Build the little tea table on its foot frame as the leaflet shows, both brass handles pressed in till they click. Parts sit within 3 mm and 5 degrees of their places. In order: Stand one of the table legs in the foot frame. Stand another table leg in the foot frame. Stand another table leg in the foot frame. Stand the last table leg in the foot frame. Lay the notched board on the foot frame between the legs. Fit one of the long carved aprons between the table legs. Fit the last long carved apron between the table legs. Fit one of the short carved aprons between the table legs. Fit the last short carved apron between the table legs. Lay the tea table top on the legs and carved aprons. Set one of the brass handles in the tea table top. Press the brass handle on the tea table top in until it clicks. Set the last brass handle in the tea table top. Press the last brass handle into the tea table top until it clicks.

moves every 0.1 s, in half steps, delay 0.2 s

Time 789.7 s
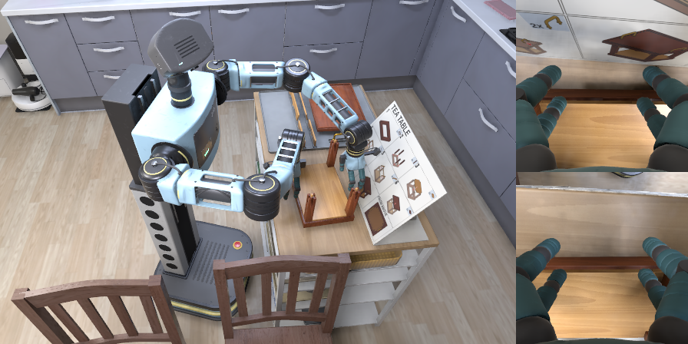C548 R526747458499600500484500599079t519452631i519547631m481548631r481452632e501675389 L585747469509600501517500401075t519546631i519454631m481454631r481546631e532680527

R443360434 L541362475499498498500t500488500i500512500m500512500r500488500
R440358429 L528382505499492498500t500488500i500512500m500512500r500488500
R441364425 L513408542499488498500t500488500i500512500m500512500r500488500
R452382413498500501500 L493444591499480498500t500488500i500512500m500512500r500488500
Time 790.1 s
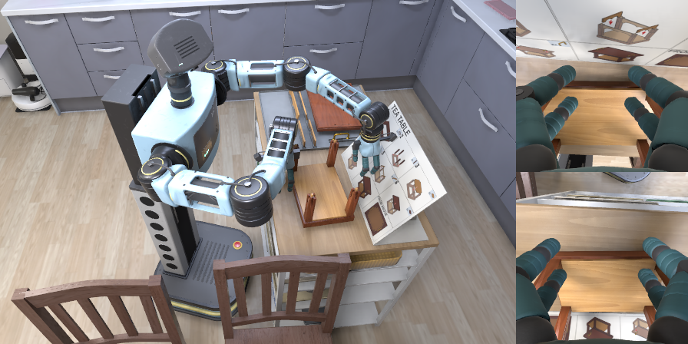C548 R518725449500600500484500599079t519452631i519547631m481548631r481452632e495664378 L592726464509600501517500402046t519531631i519469631m481467631r481531631e532672518

R465406398 L476470628497474497500t500494500i500506500m500511500r500495500e490476633
R483438374 L464488652497468497500t500495500i500506500m500506500r500495500e474482660
R497466354 L456498663495462497500t500497499i500504499m500504499r500496499
R505484337 L453502666496458499500t500489496i500515495m500513495r500484495
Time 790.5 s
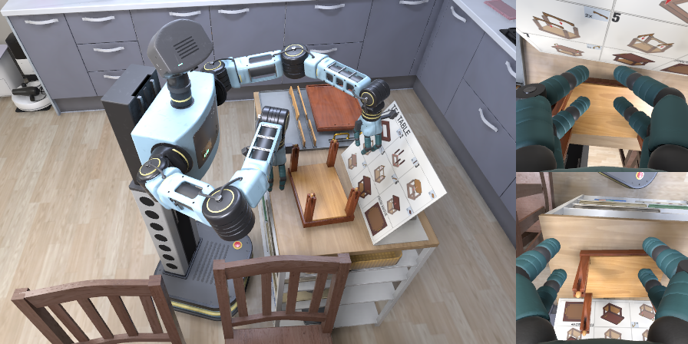C548 R511706433500600500484500599079t519452631i519547631m481548631r481452632e484656365 L591716479510599501529498404022t519519631i519480631m481480631r481521631e531666528

R511496332498500501500 L453502666496454499500t500499500i500501500m500501500r500498500
R522502333 L453502666495450497500t500502501
R534508340 L453500666495448497500
R556514353 L453502666495448497500
